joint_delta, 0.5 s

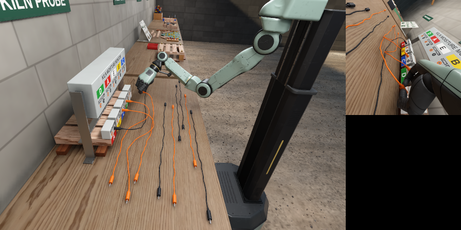R joints 30 34 84 48 -95 -91, 709 -171 83, 43 -3 -90, 35 93 14, 1, tips 22 41 129, 25 69 131, 8 54 76, -14 52 68. Torso joints 610. Base. Camera 535 939 622, -3 -85 -53, -100 0 6

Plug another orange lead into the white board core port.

R496594314567439334499t501510495i502491495m500499500r500499500 B500500500
